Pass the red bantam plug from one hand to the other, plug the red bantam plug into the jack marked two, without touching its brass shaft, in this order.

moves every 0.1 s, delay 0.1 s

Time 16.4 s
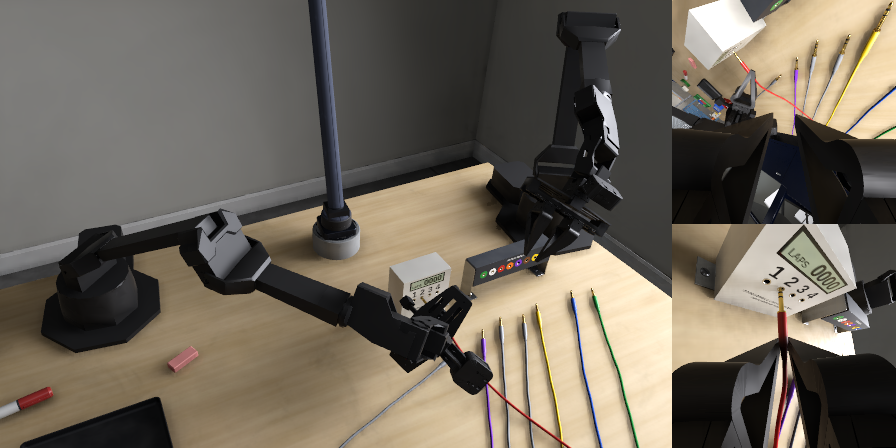C536 R544675427536554576557423527007 L581649434446568450583553482020

R504474515
hold
hold
R504475543499492495500
R503475568500488495500
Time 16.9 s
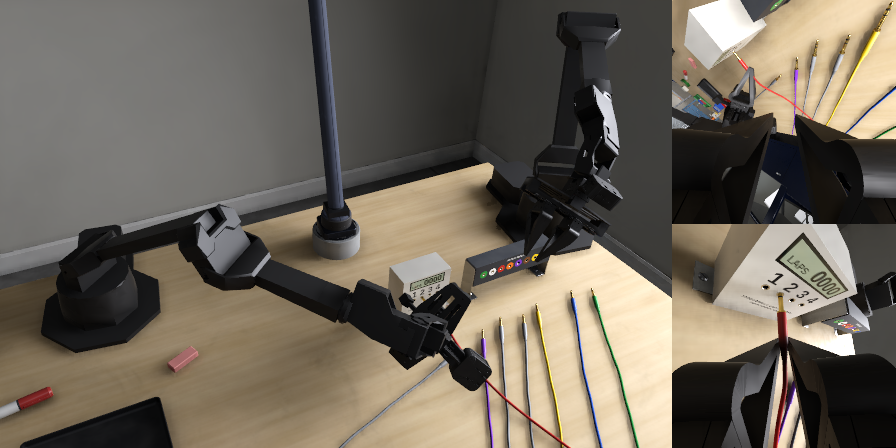C536 R544675428536554576557423528007 L581649434446568450583553482020

R499475578502486492500
R495475582505486490500
R495475580507486488500
R496476579507486489500
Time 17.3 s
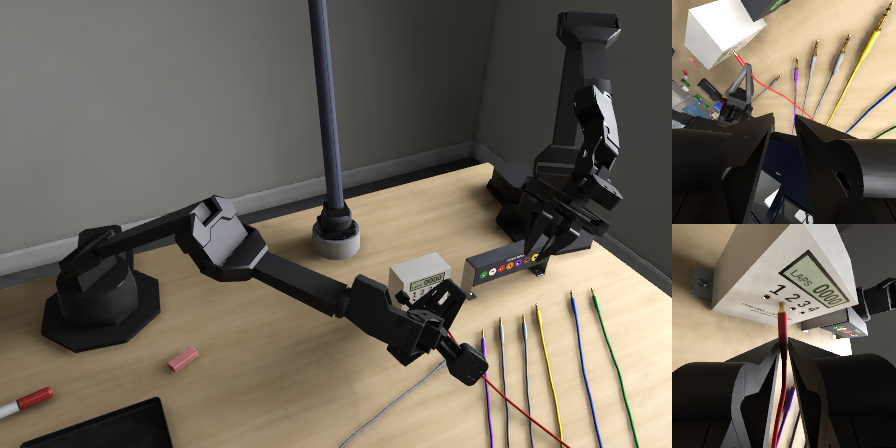C536 R543675431538551577553420527007 L581649434446568450583553482020

R499476572505487491500
R499477572
hold
hold
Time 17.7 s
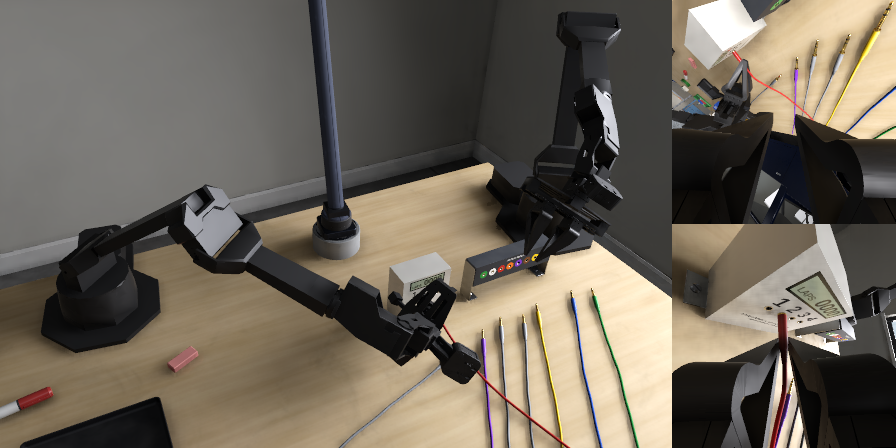C536 R542675432542546578548416523007 L581649434446568450583553482020

R502476548501489496500
R504475523500494495500
R503474500500499495500
R503474482500503495500
R503475487500502495500
R503475496500500495500
R504475498
hold
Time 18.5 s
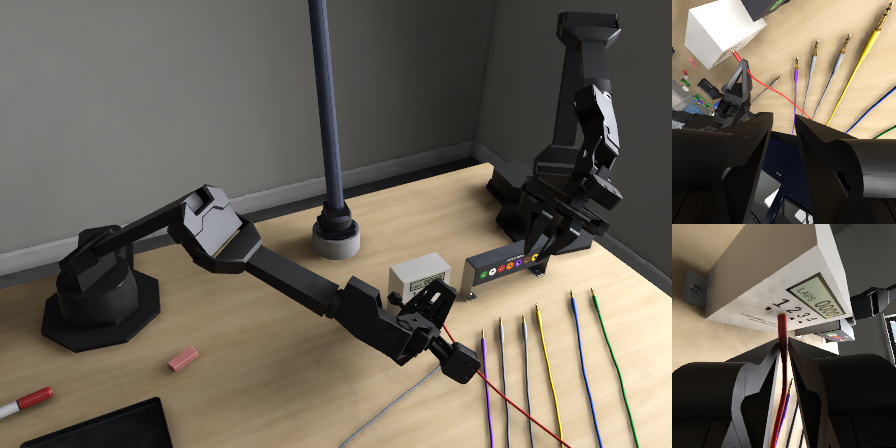C536 R542675432542546578548415524007 L581649434446568450583553482020

hold
R504475499499500495523
R504474499
R503474498
R502473497
R500473493498499495500
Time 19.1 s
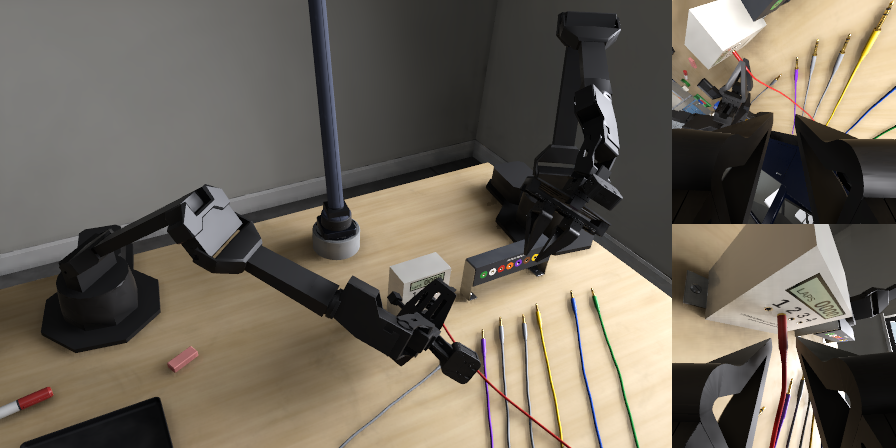C536 R542674432542546579548415524030 L581649434446568450583553482020

R497470488
R494463478497500495500
R492454470497501494500
R492447466
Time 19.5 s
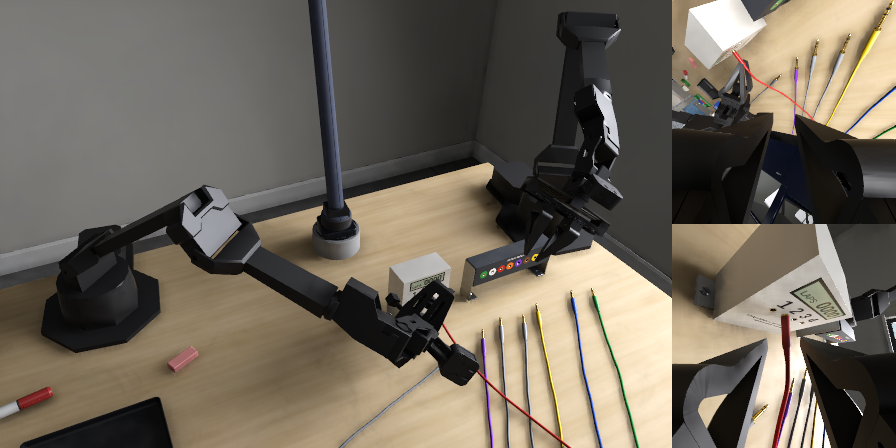C536 R540673429540546579548416524030 L581649434446568450583553482020

R493444465
R495450467498500495500
R496458471499500497500
R496465477
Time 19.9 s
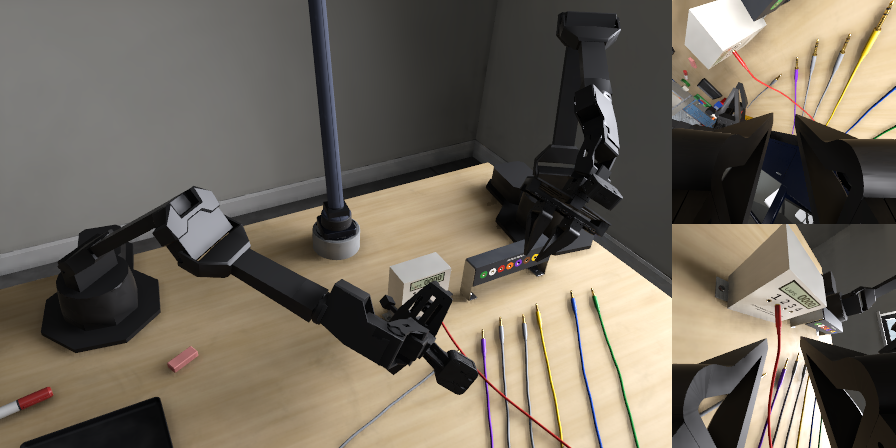C536 R537663418542546578548416524030 L581649434446568450583553482020

R496475483
R498482490
hold
hold
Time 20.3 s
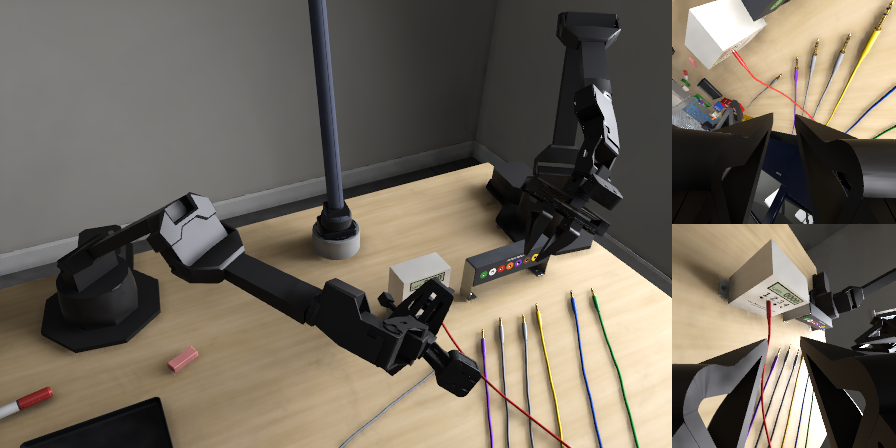C536 R536658413542546578548415524030 L581649434446568450583553482020

hold
R501490499
hold
hold
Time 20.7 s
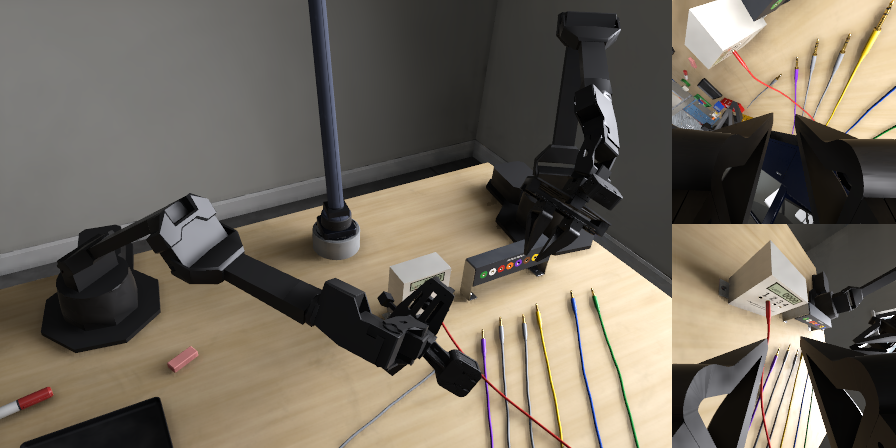C536 R536658413542546578548415524030 L581649434446568450583553482020

hold
hold
hold
hold
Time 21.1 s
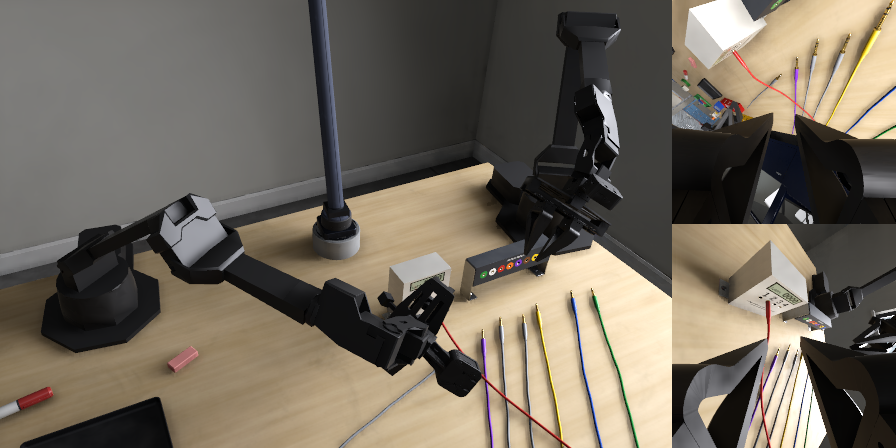C536 R536658413542546578548415524030 L581649434446568450583553482020

done
